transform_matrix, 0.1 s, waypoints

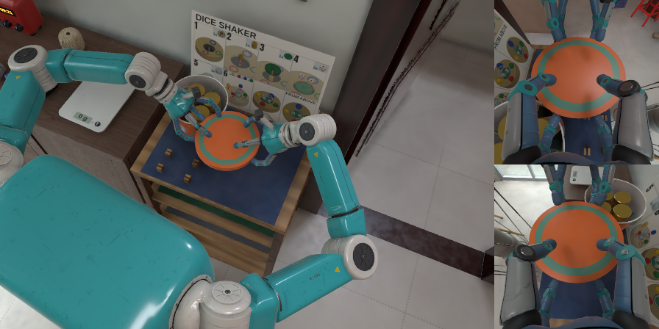R 462 -96 195, -12 70 -71, 78 -37 -50, 81, tips 0 -47 123, 46 0 123, 0 48 123, -48 0 123. L 443 34 196, 12 -69 -71, -61 -62 50, 81, tips 0 47 123, 47 0 123, 0 -47 123, -48 0 123. Camera -47 -351 1150, 41 21 -88, 51 -86 3
right matrix: 0.608 0.785 -0.118 0.462 0.613 -0.370 0.698 -0.096 0.504 -0.497 -0.706 0.195; gripper: 0.081; thumb: 0.000 -0.047 0.123; index: 0.046 0.000 0.123; middle: 0.000 0.048 0.123; ring: -0.048 0.000 0.123
left matrix: 0.786 -0.606 0.122 0.443 -0.372 -0.621 -0.690 0.034 0.494 0.497 -0.713 0.196; gripper: 0.081; thumb: 0.000 0.047 0.123; index: 0.047 0.000 0.123; middle: 0.000 -0.047 0.123; ring: -0.048 0.000 0.123

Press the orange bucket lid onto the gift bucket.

right matrix: 0.615 0.781 -0.111 0.465 0.605 -0.377 0.701 -0.066 0.505 -0.498 -0.704 0.200; gripper: 0.079; index: 0.047 0.000 0.123; middle: 0.000 0.047 0.123; ring: -0.044 0.000 0.123
left matrix: 0.785 -0.607 0.122 0.451 -0.370 -0.617 -0.694 0.056 0.497 0.500 -0.709 0.202; gripper: 0.078; index: 0.047 0.000 0.124; middle: 0.000 -0.045 0.123; ring: -0.042 0.000 0.123
